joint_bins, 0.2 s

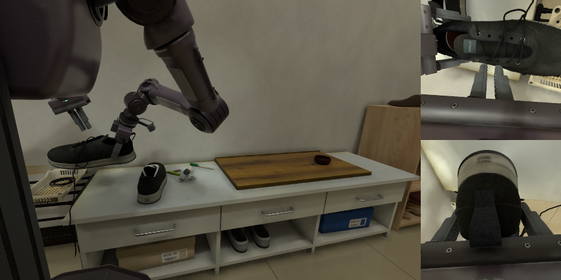R joints 27 31 -34 99 -74 -35 21, 489 -74 568, 24 42 -88, -97 0 -26, 81. L joints 83 34 -89 101 -67 -6 151, 493 25 661, 14 -33 -93, 8 94 -32, 10. Torso joints 470. Base. Camera -331 -235 808, 93 -25 -25, -25 -97 2

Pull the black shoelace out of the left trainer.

128 128 128 128 128 128 128 166 128 126 127 123 128 133 117 24 128 128 128 128
